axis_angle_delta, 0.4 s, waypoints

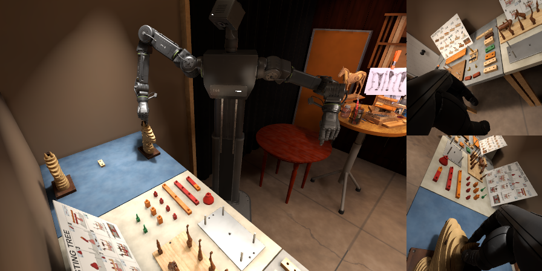R 153 -474 231, 3 -4 -100, 92 38 2, 3, tips 13 29 105, 13 50 106, 6 38 54, -9 35 48, -18 35 44. L 401 400 330, 0 0 -100, -98 20 0, 15, tips 13 -20 104, 12 -59 105, 5 -36 62, -8 -34 55, -18 -33 50. Base. Camera 1199 58 789, -85 -16 -51, -17 99 -2

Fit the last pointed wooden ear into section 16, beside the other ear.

right position: 0.0 0.0 -0.4; gripper: 0.0; thumb: 0.1 0.9 -0.2; index: 0.2 -0.9 -0.2; middle: 0.0 0.0 0.0; ring: 0.0 0.0 0.0; little: 0.0 0.0 0.0
left position: 0.0 0.0 0.0; rotation: 0.96 0.27 -0.01 0.1; gripper: 1.5; thumb: 0.0 0.0 0.0; index: 0.0 0.0 0.0; middle: 0.0 0.0 -0.1; ring: 0.0 0.0 -0.1; little: 0.0 0.0 0.0
base: 0.0 0.0 0.0
